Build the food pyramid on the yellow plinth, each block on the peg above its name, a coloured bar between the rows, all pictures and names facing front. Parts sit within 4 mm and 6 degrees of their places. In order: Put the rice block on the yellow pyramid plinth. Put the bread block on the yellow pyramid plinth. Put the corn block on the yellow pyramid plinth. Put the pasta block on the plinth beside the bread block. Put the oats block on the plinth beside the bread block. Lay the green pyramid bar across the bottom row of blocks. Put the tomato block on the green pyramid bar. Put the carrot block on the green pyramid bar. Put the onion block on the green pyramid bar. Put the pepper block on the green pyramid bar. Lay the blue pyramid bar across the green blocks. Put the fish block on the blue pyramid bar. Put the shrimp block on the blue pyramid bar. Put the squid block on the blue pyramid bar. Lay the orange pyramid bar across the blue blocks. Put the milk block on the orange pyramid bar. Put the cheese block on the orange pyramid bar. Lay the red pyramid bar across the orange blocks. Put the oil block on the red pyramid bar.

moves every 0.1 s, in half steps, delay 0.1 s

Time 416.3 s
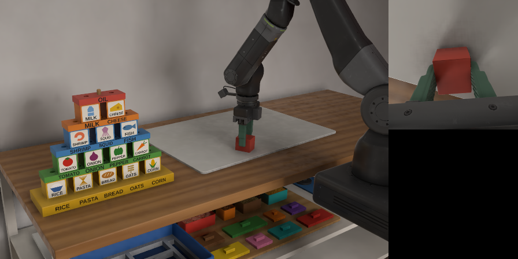C519 R541628584500600500546500589043e565489546

R480448484500510500500
R465440472500522500500
R446434461500532500500
R433432453500538500500
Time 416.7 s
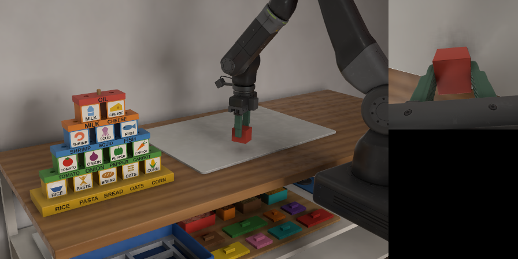C519 R537618581500600500554500584043e568483539

R425434447500544500500
R421434442499550503500
R419436441499552503500
R419438441500554500500
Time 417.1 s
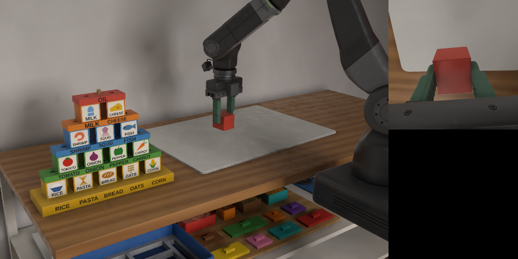C519 R520604570500600500579500562043e570479527

R419440441500556500500
R419440441498556501500
R420440443498556501500
R420440443498558501500
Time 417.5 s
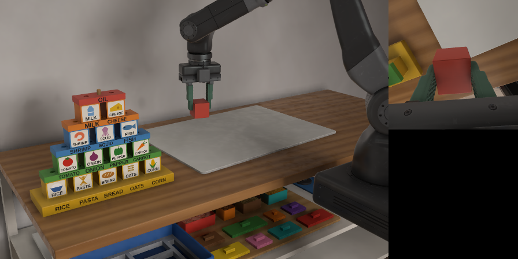C519 R501590556500600500597499524043e568479519

R421440442501558502500
R421440442501558502500
R420440443498556501500
R420440443498556501500
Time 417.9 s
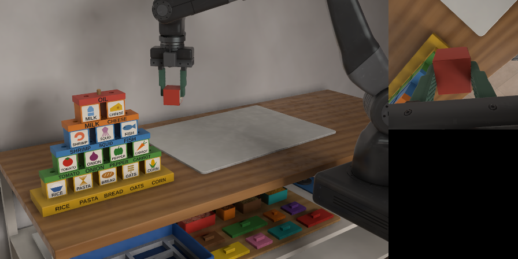C519 R483577544500600501598500480043e562481513

R419440441500554500500
R417440439501552502500
R416442440501550502500
R416446440498548501500
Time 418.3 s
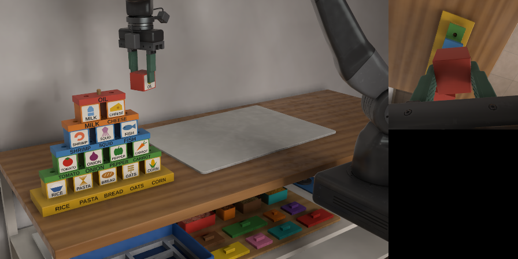C519 R464564530500600501582500443043e552487508

R416458440498544501500
R422474443500536500500
R447502458501522502500
R472526480
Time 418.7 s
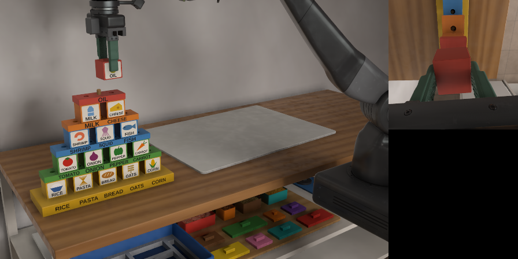C519 R445555517501600500559500419043e536502502

R493518493
R502504499498500501500
hold
R503500501
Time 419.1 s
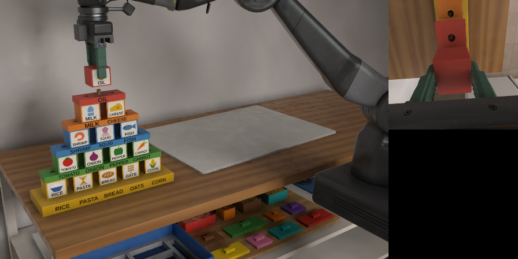C519 R441559515500600500556500417043e533506501

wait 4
R504498499
hold
R504496499
hold
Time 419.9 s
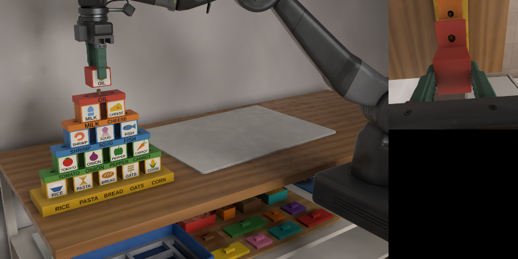C519 R441559515500600500556500417043e533506501

R504502499
R504508499
R504512499
R503512498501500502500
R503512498
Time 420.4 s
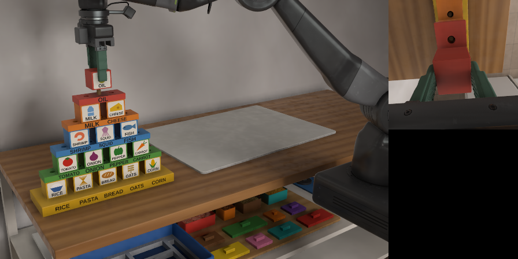C519 R442561515500600500556500417043e534506501

R504510499
R503510501
R503510501
R503506501
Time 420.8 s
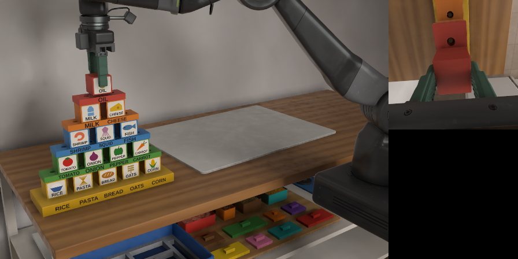C519 R442564515500600500556501417043e534505501

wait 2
R503500501500500500540
R503500501500500500540
R503500501500500500540
R503500501500500500540
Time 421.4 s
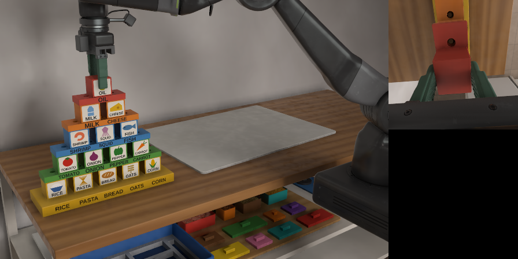C519 R442565515500600500556500417043e534505501

R504498499500500500540
R504496499501500502537
hold
hold
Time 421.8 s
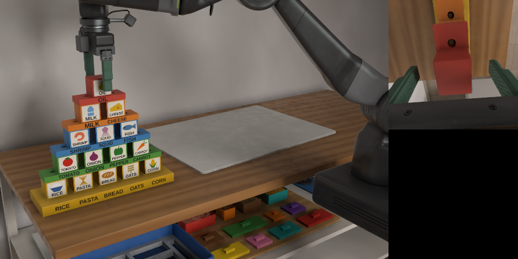C519 R442565515499600500556501417107e534505501

hold
hold
R503484498
R505458497
R515438483502486496500
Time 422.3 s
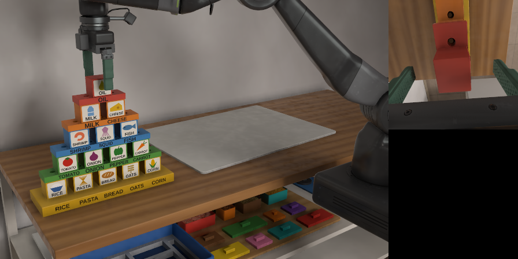C519 R442563515499600500556501417109e534505501

R531432463506464491500
R541444449511446488500
R548464442516436487500
R548484442518434488500
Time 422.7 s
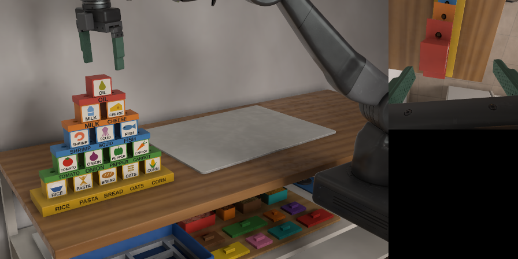C519 R448550506505600507578501438109e536503496

R547494443520432490500
R543500446522432493500
R541502445521432496500
R541504445521432499500
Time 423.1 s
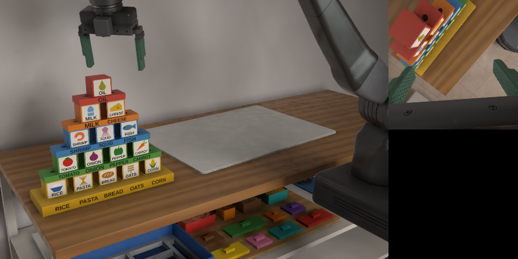C519 R457550494503597526599501486109e546494487

R538506444520432501500
R538506442519436504500
R537506440519440507500
R535506444516450506500
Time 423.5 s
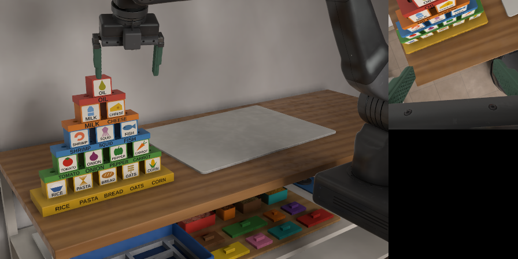C519 R465551481485591538593501536109e561484481

R530504454509466503500
R519504471504482502500
hold
R503500501
